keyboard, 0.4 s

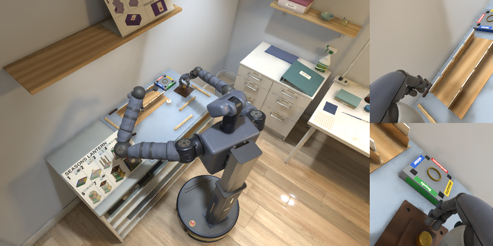R 51 1346 1413, -1 100 0, -81 0 59, 38, tips 15 21 124, 24 73 125, 6 73 125, -10 40 66, -22 39 60. L -241 1096 980, 0 100 0, 46 0 -89, 96, tips 15 12 123, 21 -106 124, 4 -106 125, -13 -107 122, -28 -104 102. Base. Camera 1415, 3 79 61, 100 -4 0

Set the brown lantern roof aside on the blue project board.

R> d1 f19 w3 l1 x14 thumb 0 5 0 index 0 -7 0 middle 0 -7 0
